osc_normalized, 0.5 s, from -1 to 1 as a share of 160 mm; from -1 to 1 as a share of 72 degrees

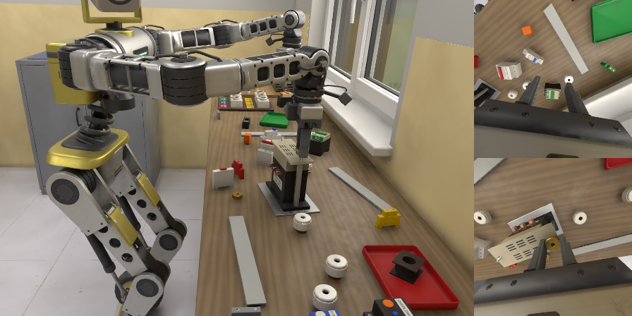R 564 -194 170, 0 0 -100, 15 -99 0, 25. L 536 299 231, 0 0 -100, 63 77 0, 48. Base. Camera 490 -1053 502, -9 92 -39, 99 11 3

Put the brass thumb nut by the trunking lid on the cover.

[-0.005, 0.005, -0.058, 0.000, 0.000, 0.000, 0.99, 0.000, 0.000, 0.000, 0.000, 0.000, 0.000, 0.12, 0.000, 0.000, 0.000]
